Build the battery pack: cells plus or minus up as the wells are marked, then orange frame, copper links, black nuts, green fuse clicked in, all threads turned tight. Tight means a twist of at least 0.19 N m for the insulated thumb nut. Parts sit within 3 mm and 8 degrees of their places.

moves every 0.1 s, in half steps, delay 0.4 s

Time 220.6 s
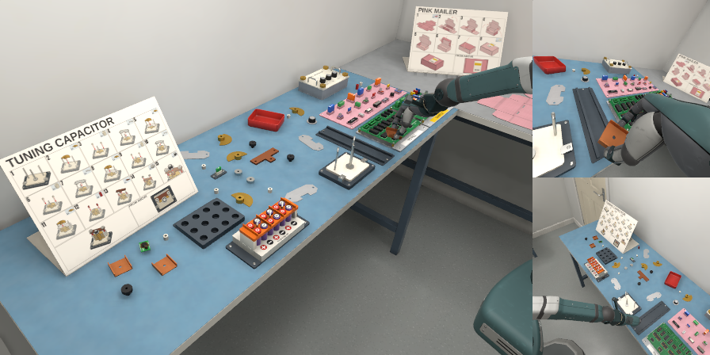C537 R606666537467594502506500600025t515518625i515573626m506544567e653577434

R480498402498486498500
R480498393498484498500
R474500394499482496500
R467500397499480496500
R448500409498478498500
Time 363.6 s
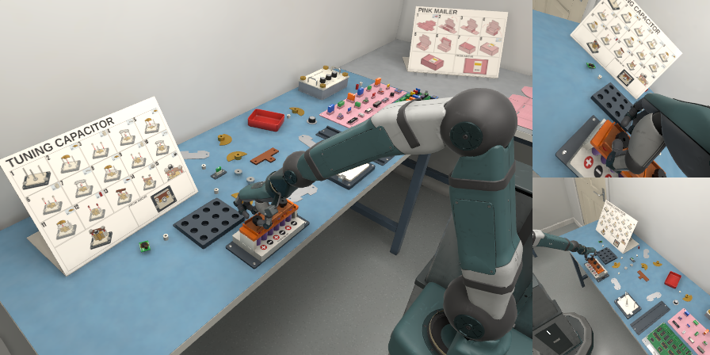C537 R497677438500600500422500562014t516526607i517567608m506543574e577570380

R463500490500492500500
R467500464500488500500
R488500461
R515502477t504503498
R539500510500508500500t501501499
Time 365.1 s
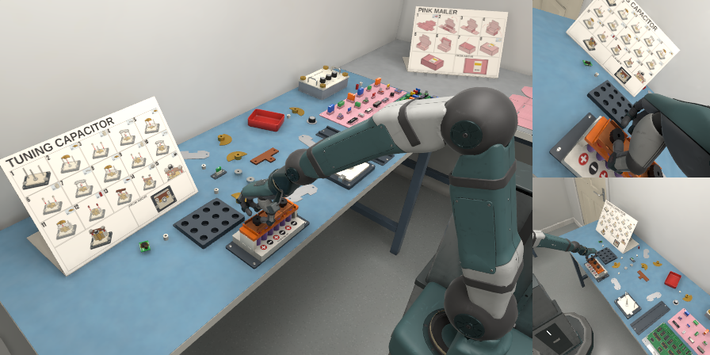C537 R498676440500600500422500563015t515525607i517567608m506543574e577571381

R482502525
R461500490500492500500
R465500464500488500500
R486500462t505503499
R507502475500496500500
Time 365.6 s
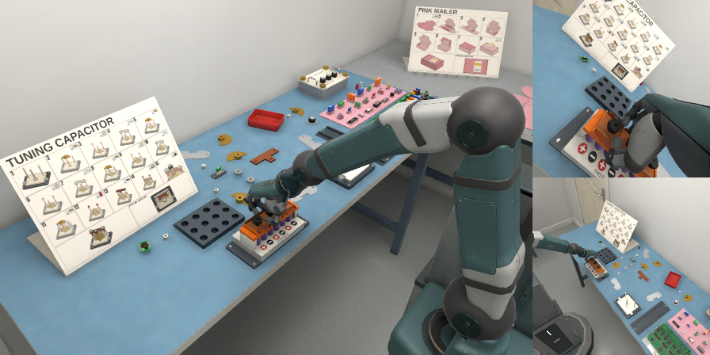C537 R503677443500600500425500566013t518527606i517567608m506543574e579570380

R513500486
hold
Rt499500500
hold
R507498506500502500500
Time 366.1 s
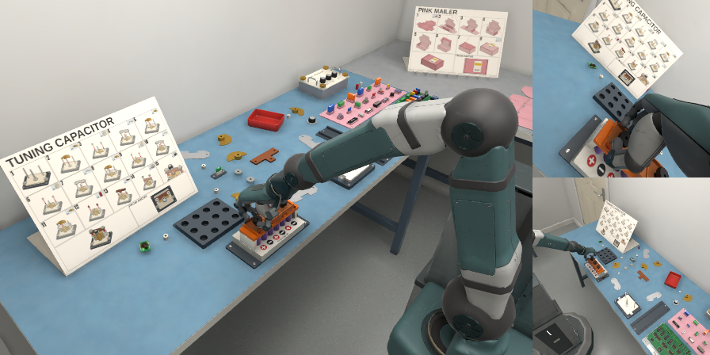C537 R498677437500600500421500562013t517527606i517567608m506543574e578570379

R523498527500508500500
R532500544500512500500
R516500538500510500500
R488500518500502500500i500499500
R466502487500492500500
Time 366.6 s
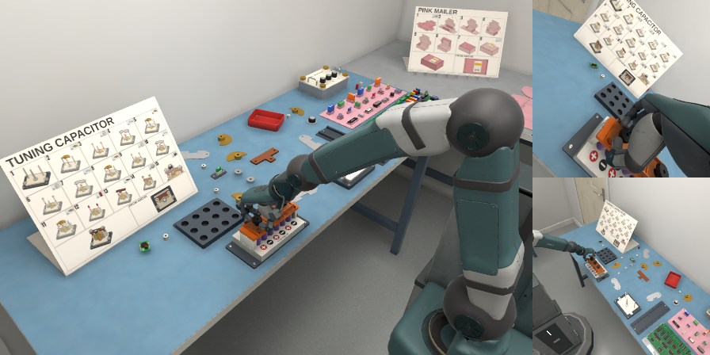C537 R499677437500600500422500562013t517527606i517567608m506543574e579570379

R467500464500488500500
R485500464t504501500
R510502484
R534500515500508500500
R537500537500512500500
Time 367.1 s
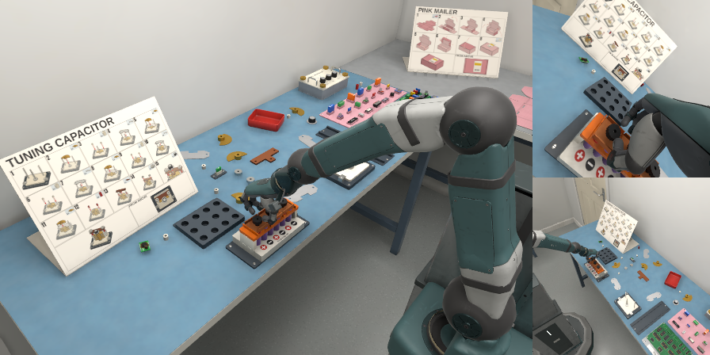C537 R501677443500600500425501566014t515526606i517567608m506543574e577571381

R514500538500508500500
R488500520
R466500485500492500500
R465500462500488500500
R485500464502492500500t502502499
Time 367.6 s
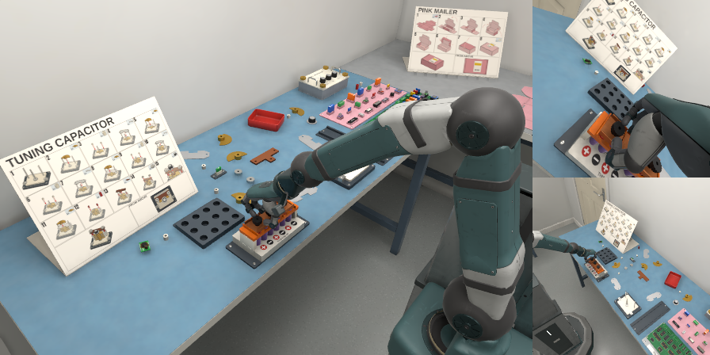C537 R503677441500600500425500566014t518527607i517568608m506543574e579570380

R512502482500498500500t502502499
R534500515500508500500
R531500529500510500500
R499500506500500500500
R473500482500494500500
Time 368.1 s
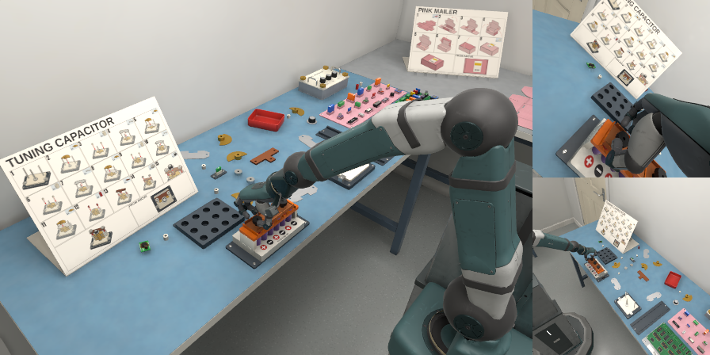C537 R498677438500600500422500562014t517526607i517567608m506543574e577570380

R485500493500498500500i500498499
R507500514500504500500
Ri500499500
R503500503i500500501
hold
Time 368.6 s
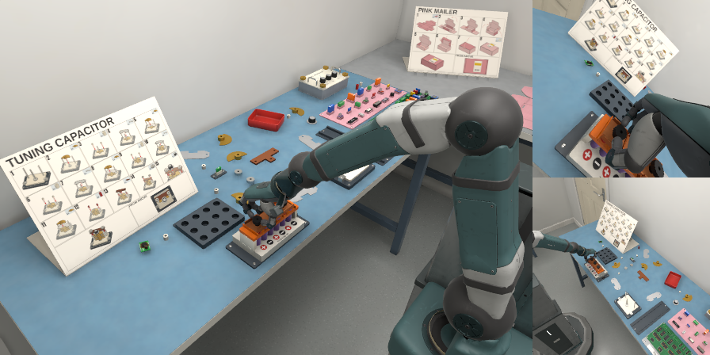C537 R499677439500600500422500563013t518527606i517567608m506543574e578570380

hold
Rt500505500i501494499
hold
hold
Rt500499499i500499499
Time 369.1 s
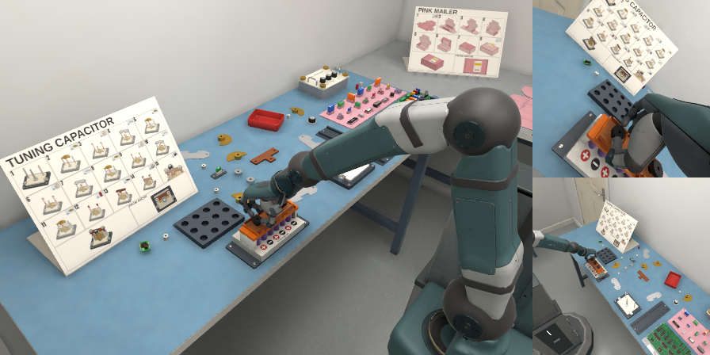C537 R500677441500600500423500564013t518527606i517567608m506543574e578570380

Rt500503498i501495498m500500498
Rm500500497
Rt500502499i500496498m500500497
Rt500504499i500495498m500500497
Rm500500497
Rt500505498m500500497
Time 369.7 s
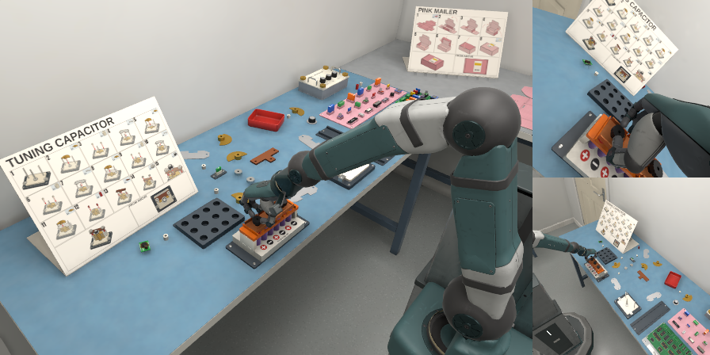C537 R500677441500600500423500564009t518529606i518564608m506543573e578570380

Rt500506498i501493497m500500497
hold
Rt501507497i502492496m500501498
hold
Rt501508497i502491496m500501498
hold
Ri501490496m500500497
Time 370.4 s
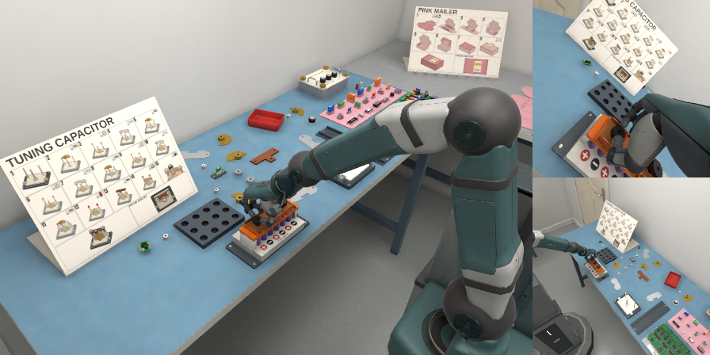C537 R500677441500600500423500564009t518530606i518564608m506543567e578570380

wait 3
Ri501493497m500500501
Rt500500499i500502499m500500502
Rt500497500i501505500m500500503
Rt496497500i504504500m500500503
Rt491499501i508501501m500500503
Rt487502500i511497500
